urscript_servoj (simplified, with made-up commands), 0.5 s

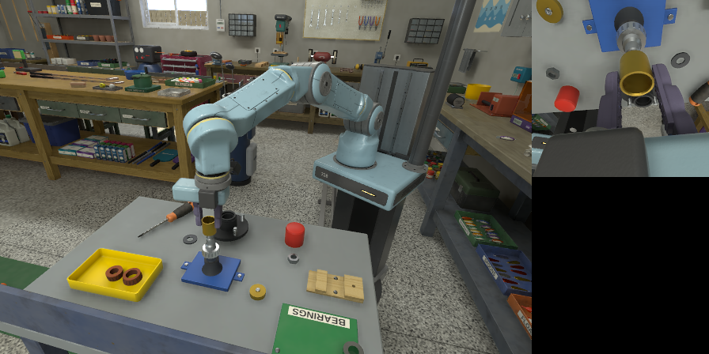R joints -3 62 7 44 -32 88 -56, 758 61 149, 1 0 -100, 62 -79 1, 28. Torso joints 577. Camera 1024 470 505, -63 -63 -46, -72 70 3
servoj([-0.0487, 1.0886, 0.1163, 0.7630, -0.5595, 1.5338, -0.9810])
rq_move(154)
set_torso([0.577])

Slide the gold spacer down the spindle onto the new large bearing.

servoj([-0.0435, 1.1407, 0.1252, 0.8181, -0.5251, 1.4010, -0.9202])
rq_move(250)
